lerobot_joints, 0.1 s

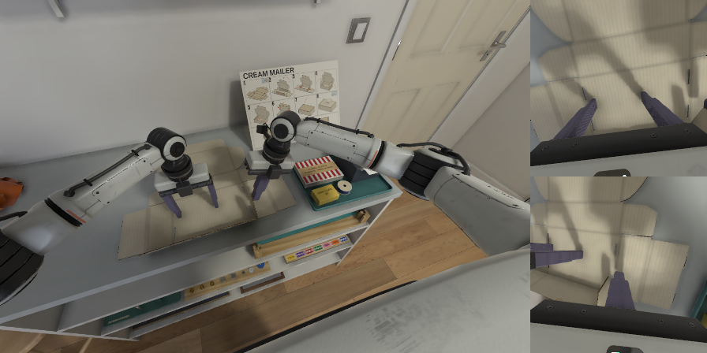R joints 60 34 -67 86 77 -79 44, 509 -111 36, 2 31 -95, 3 -95 -31, 0. L joints 65 14 -72 69 63 -91 52, 534 75 15, 1 0 -100, 1 -100 0, 104. Torso joints 376. Base. Head -18 48. Camera 142 -25 543, 64 -21 -74, -31 -95 0
{"right_j1.pos": 59.8, "right_j2.pos": 33.6, "right_j3.pos": -66.9, "right_j4.pos": 85.9, "right_j5.pos": 76.9, "right_j6.pos": -79.1, "right_j7.pos": 44.3, "right_grip.pos": 0, "left_j1.pos": 65.0, "left_j2.pos": 13.9, "left_j3.pos": -72.4, "left_j4.pos": 68.6, "left_j5.pos": 63.2, "left_j6.pos": -90.5, "left_j7.pos": 51.5, "left_grip.pos": 81, "t1.pos": 375.9, "forward.pos": 0.0, "left.pos": 0.0, "turn_left.pos": 0.0, "pan.pos": -17.9, "tilt.pos": 48.1}

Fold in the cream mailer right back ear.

{"right_j1.pos": 63.5, "right_j2.pos": 30.9, "right_j3.pos": -68.2, "right_j4.pos": 77.2, "right_j5.pos": 73.7, "right_j6.pos": -79.5, "right_j7.pos": 40.1, "right_grip.pos": 0, "left_j1.pos": 63.8, "left_j2.pos": 13.9, "left_j3.pos": -72.9, "left_j4.pos": 67.7, "left_j5.pos": 63.1, "left_j6.pos": -89.0, "left_j7.pos": 50.4, "left_grip.pos": 82, "t1.pos": 374.8, "forward.pos": 0.0, "left.pos": 0.0, "turn_left.pos": 0.0, "pan.pos": -17.9, "tilt.pos": 48.1}
